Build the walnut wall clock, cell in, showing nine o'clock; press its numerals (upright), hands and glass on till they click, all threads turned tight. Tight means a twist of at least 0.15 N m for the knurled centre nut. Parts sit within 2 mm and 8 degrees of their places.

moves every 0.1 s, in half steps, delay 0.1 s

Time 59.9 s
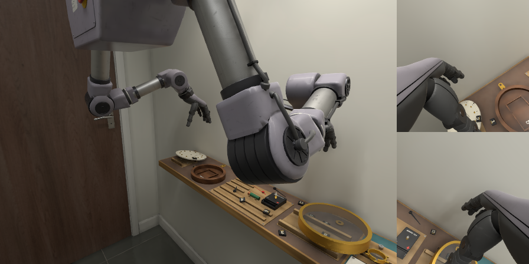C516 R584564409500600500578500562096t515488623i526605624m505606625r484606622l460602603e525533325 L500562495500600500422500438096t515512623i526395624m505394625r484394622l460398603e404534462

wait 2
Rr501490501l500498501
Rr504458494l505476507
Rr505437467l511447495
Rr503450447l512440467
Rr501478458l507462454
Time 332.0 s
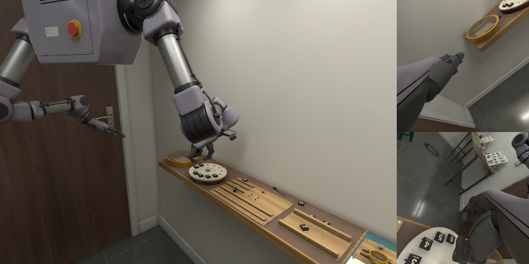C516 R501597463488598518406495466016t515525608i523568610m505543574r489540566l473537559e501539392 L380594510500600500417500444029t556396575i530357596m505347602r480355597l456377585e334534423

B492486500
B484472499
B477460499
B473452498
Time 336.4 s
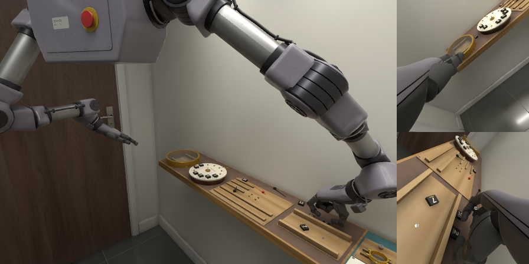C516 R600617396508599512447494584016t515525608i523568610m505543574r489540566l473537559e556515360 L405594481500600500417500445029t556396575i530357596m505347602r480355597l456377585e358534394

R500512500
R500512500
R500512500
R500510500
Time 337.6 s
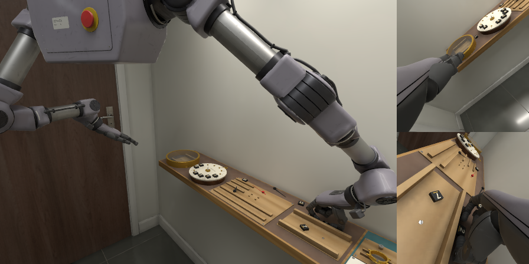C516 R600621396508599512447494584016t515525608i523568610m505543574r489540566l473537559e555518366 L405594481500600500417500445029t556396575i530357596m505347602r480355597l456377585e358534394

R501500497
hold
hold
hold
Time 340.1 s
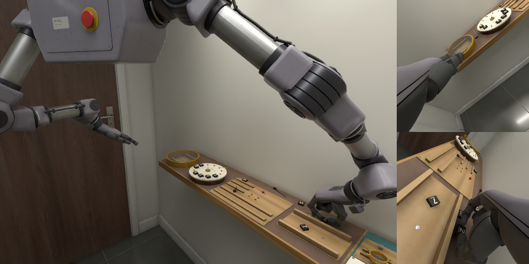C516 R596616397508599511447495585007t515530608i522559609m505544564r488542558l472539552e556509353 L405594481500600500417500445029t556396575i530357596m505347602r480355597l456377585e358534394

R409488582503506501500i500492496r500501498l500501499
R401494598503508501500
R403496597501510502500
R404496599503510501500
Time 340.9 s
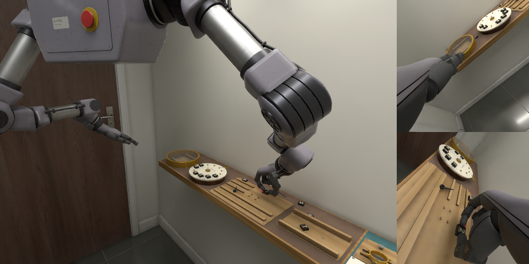C516 R560613431509599511457494590007t515530608i522559610m505545563r488543555l472540551e538521345 L405594481500600500417500445029t556396575i530357596m505347602r480355597l456377585e358534394

R409498595499512498500
R408498598499510498500
R412498592499508498500
R419496586500508500500
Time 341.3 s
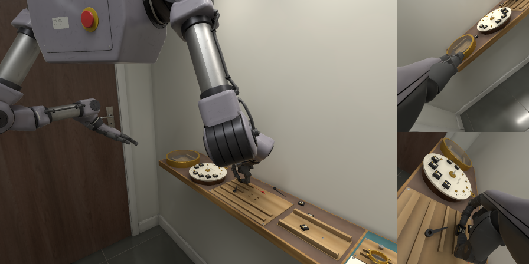C516 R541612451510599510465494594007t515530608i522559610m505545563r488543555l472540551e512540356 L405594481500600500417500445029t556396575i530357596m505347602r480355597l456377585e358534394

R433496571500506500500
R450498552
R467500534502502499500
hold
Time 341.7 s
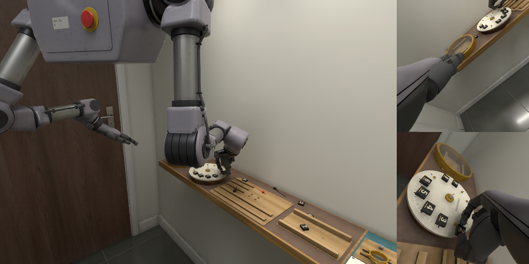C516 R526611467510599510469494595007t515530608i522559610m505545563r488543555l472540551e492547372 L405594481500600500417500445029t556396575i530357596m505347602r480355597l456377585e358534394

R496500501500500500500
hold
hold
R500502500
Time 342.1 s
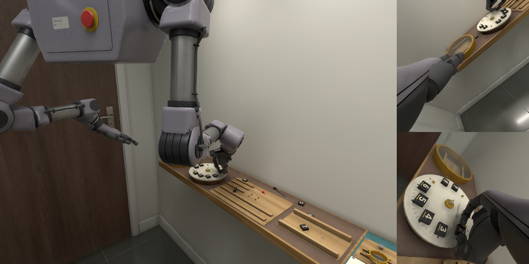C516 R524611468510599510469494595007t515530608i522559610m505545563r488543555l472540551e490548374 L405594481500600500417500445029t556396575i530357596m505347602r480355597l456377585e358534394

R500502500497498505500
R500502500496496508500
R502502499495496510500
R499504498496498508500
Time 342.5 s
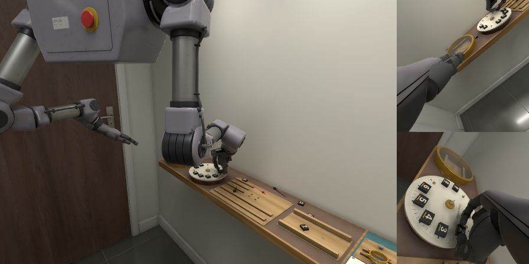C516 R524612468506600508468495595007t515530608i522559610m505545563r488543555l472540551e492548374 L405594481500600500417500445029t556396575i530357596m505347602r480355597l456377585e358534394

R499502498497498505500
R499502498
R500506500
R500510500
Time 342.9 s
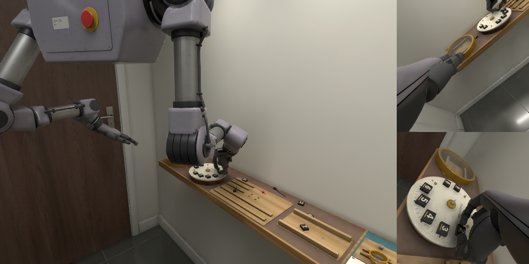C516 R524612468504600507467495594007t515530608i522559610m505545563r488543555l472540551e494548375 L405594481500600500417500445029t556396575i530357596m505347602r480355597l456377585e358534394

R498510501
R500506500
hold
hold
R500500500
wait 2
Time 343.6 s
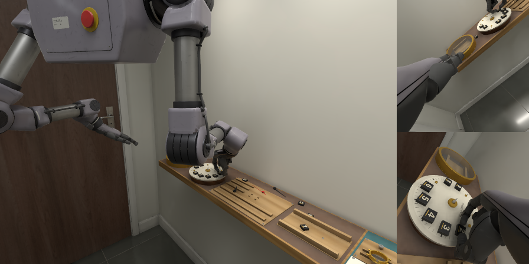C516 R524613468504600507467495594007t515530608i522559610m505545563r488543555l472540551e494548375 L405594481500600500417500445029t556396575i530357596m505347602r480355597l456377585e358534394

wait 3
Rt501505499i499495498
Rt500501500i500499500
Rt500499500i500501500
hold
Rt500498500i500502500
Rt500498500i500502500
Rt500496500i500506500m500499504r500499503l500499503
Ri501506500m500499507r500497506l501498505
Rt501498500m500499507r500497507l501498506
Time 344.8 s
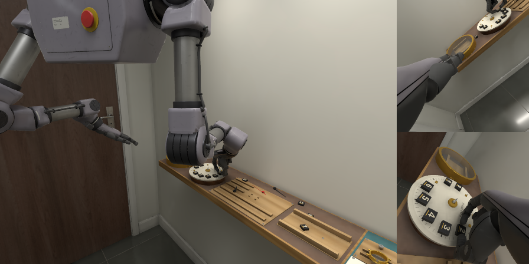C516 R524614468504600507467495594011t515527608i522562610m505544564r488543556l472540551e494548375 L405594481500600500417500445029t556396575i530357596m505347602r480355597l456377585e358534394

Rt501500500m500500506r500499506l500499505
R500496500m500500504r500500504
R500486500r500500503l500500502
R506482492r500500502
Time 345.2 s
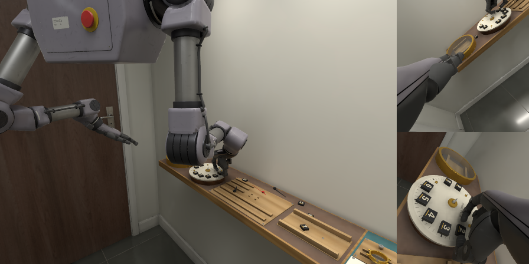C516 R524613468504600507467495594014t516526608i523567610m505543573r489540564l473538558e494548375 L405594481500600500417500445029t556396575i530357596m505347602r480355597l456377585e358534394

R520488470500494500500m500500501
R536496444500486500500
R555500419502476499500
R565500403502468499500
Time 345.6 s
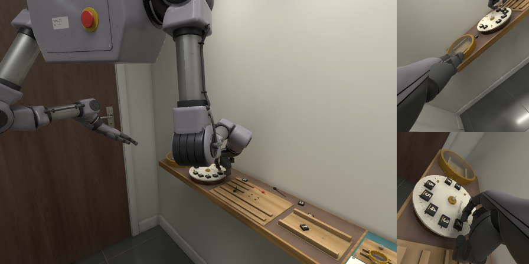C516 R528611463503600507463495593014t516526608i523567610m505543574r489540566l473538559e500546369 L405594481500600500417500445029t556396575i530357596m505347602r480355597l456377585e358533394

R568500398502464499500
R569502397502460499500
R573502394504454499500
R571500395504454499500
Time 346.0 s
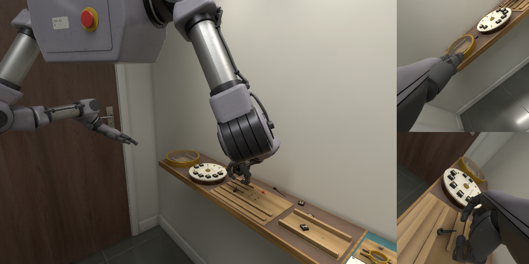C516 R543611439502600509437494578014t516526608i523567610m505543574r489540566l473538559e533528350 L405594481500600500417500445029t556396575i530357596m505347602r480355597l456377585e358533394

R571500395502452499500
R569500395502452499500
R568500398502454499500
R569500395502456499500
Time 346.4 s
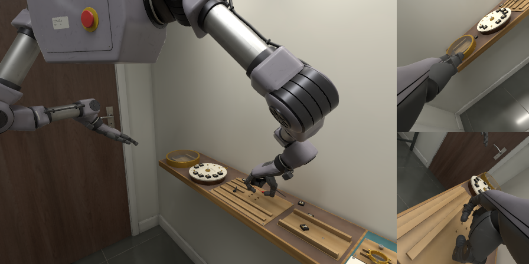C516 R558611418500599512415494552014t516526608i523567610m505543574r489540566l473538559e550513348 L405594481500600500417500445029t556396575i530357596m505347602r480355597l456377585e358533394

R569502397502460499500
R566506407502466499500
R560514421500474500500
R552522441500480500500
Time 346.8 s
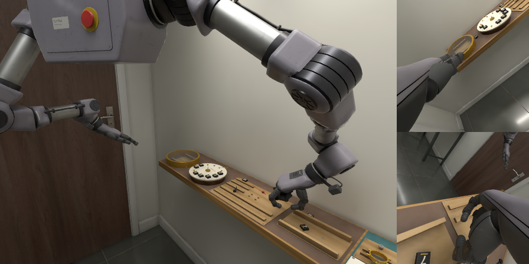C516 R573611397497599514404494527014t516526608i523567610m505543574r489540566l473538559e554510351 L405594481500600500417500445029t556396575i530357596m505347602r480355597l456377585e358533394

R537528471
R519528494498496501500
R507520502
hold
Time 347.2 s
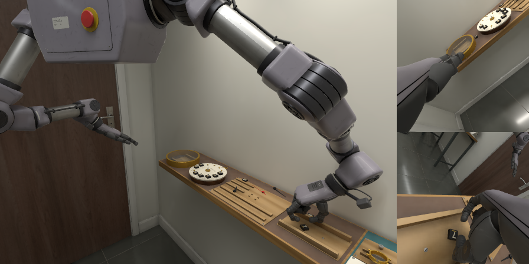C516 R580616392496599514402493521014t516526608i523567610m505543574r489540566l473538559e553517358 L405594481500600500417500445029t556396575i530357596m505347602r480355597l456377585e358534394

hold
R500500500499500498500
hold
hold
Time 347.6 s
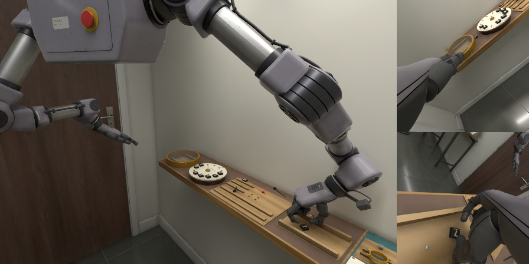C516 R580617392497599514402494521014t516526608i523567610m505543574r489540566l473538559e553517358 L405594481500600500417500445029t556396575i530357596m505347602r480355597l456377585e358534394

hold
R500502500
R500506500
R498510501
R498512501
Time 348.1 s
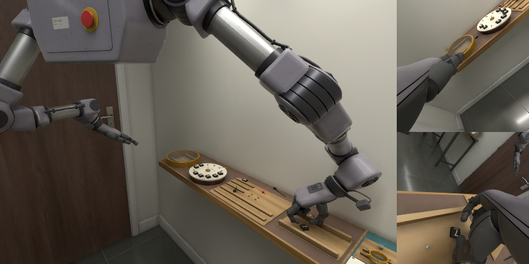C516 R580617392497599514402494521014t516526608i523567610m505543574r489540566l473538559e553517358 L405594481500600500417500445029t556396575i530357596m505347602r480355597l456377585e358534394

R500512500
R500512500
R500510500
R500508500
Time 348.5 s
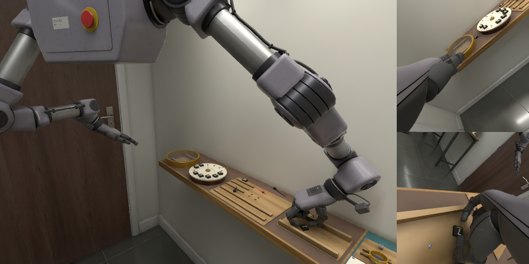C516 R580620392497599514402494521014t516526608i523567610m505543574r489540566l473538559e551520361 L405594481500600500417500445029t556396575i530357596m505347602r480355597l456377585e358534394

R500508500
R500506500
hold
hold
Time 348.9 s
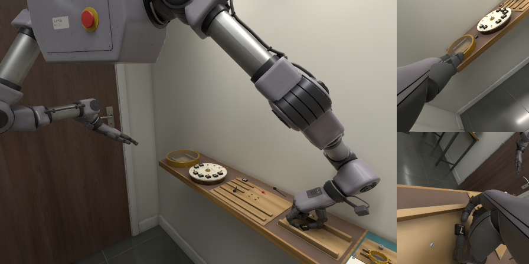C516 R580621392497599514402494521014t516526608i523566610m505543574r489540566l473538559e551521362 L405594481500600500417500445029t556396575i530357596m505347602r480355597l456377585e358534394

Rt500503500i500497500
Rt500505500i500495500
hold
Ri500495500
Rt500502500i500495500
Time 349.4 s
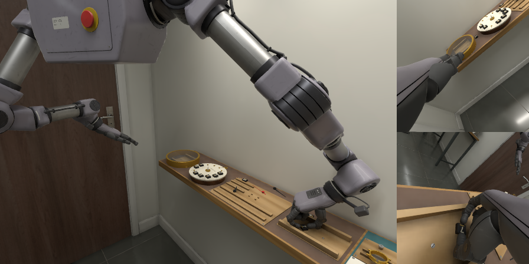C516 R580621392497599514402494521007t516530608i522562610m505543574r489540566l473538559e551521362 L405594481500600500417500445029t556396575i530357596m505347602r480355597l456377585e358534394

Rt500497500i500499500
Rt500500499i500498498m500500499r500500499
Rt501504498i500496497m500500497r500500497l500500498
Rt501507497i500494496
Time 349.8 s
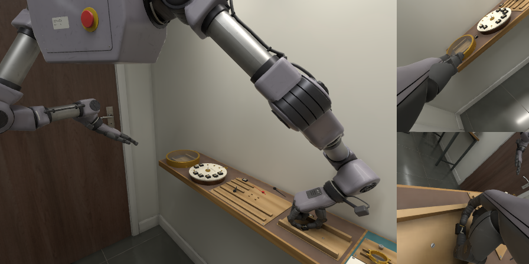C516 R580621392497599514402494521008t515529608i522560609m505543574r489540566l473538559e551521362 L405594481500600500417500445029t556396575i530357596m505347602r480355597l456377585e358534394

Rm500500497r500500497l500500497
Rt500507498i499493497m500500497r500500497
Rm500500497l500500498
Rm500500497r500500497l500500498
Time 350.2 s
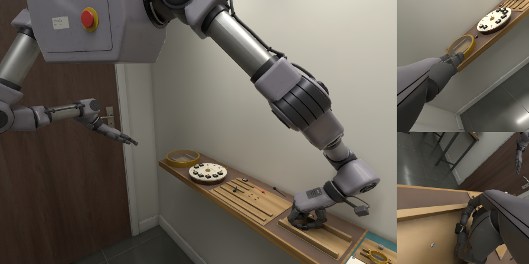C516 R580621392497599514402494521005t515531607i522559609m505543570r489540561l473538556e551521362 L405594481500600500417500445029t556396575i530357596m505347602r480355597l456377585e358534394

Rm500500497l500500498
Rt502507498m500500497r500501497l500501498
R500496500
R500486500m500500497r500501498l500501498
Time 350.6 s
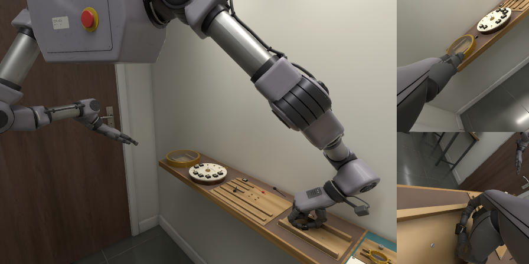C516 R580621392497599514402494521005t515531608i522558609m505543566r488541558l473539553e551521361 L405594481500600500417500445029t556396575i530357596m505347602r480355597l456377585e358534394

R494474502
R477462506500498500500
R450454521500492500500m500501499r500501499l500501499
R424454544500484500500
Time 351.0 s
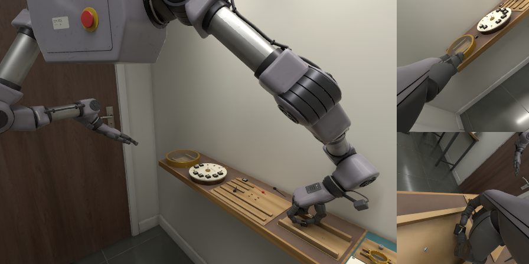C516 R577615393497599513402494520005t515531608i522558609m505544563r488541557l472539552e553512352 L405594481500600500417500445029t556396575i530357596m505347602r480355597l456377585e358534394

R407458568501478502500
R400462581501472502500
R402464585501468502500
R402464585501466502500
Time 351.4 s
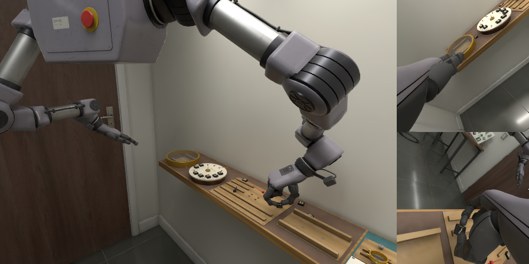C516 R557606406495599512400494502006t515531608i522558609m505544563r488542556l472540551e550513349 L405594481500600500417500445029t556396575i530357596m505347602r480355597l456377585e358534394

R409466581501468502500
R417470574501474502500
R430476563501480502500
R448482547500488500500
